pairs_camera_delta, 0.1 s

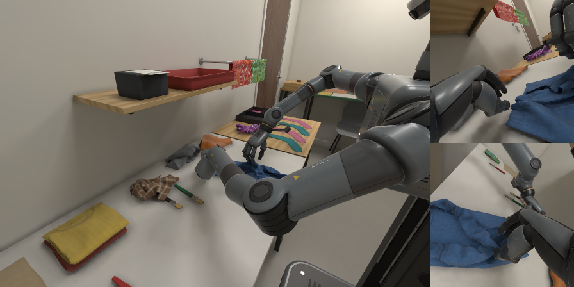R 194 72 916, -2 90 43, -83 23 -52, 36, tips 17 21 124, 26 73 125, 6 73 124, -15 73 121. L -7 93 933, 13 48 87, 15 85 -50, 16, tips 17 -31 123, 25 -64 124, 6 -63 125, -14 -63 121. Base. Camera 1317, 2 -90 -43

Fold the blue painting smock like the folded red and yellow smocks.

R: position x=+8 y=-18 z=-1 rotation rx=-1.4 ry=+3.4 rz=+2.1 grip=+1 thumb thumb_x=+0 thumb_y=+0 thumb_z=+0 index index_x=+0 index_y=+0 index_z=+0 middle middle_x=+0 middle_y=+1 middle_z=+0 ring ring_x=+0 ring_y=+0 ring_z=+0 | L: position x=-7 y=-15 z=-10 rotation rx=-2.2 ry=-1.9 rz=+0.3 grip=-1 thumb thumb_x=+0 thumb_y=+0 thumb_z=+0 index index_x=+0 index_y=+0 index_z=+0 middle middle_x=+0 middle_y=+0 middle_z=+0 ring ring_x=+0 ring_y=+1 ring_z=+0
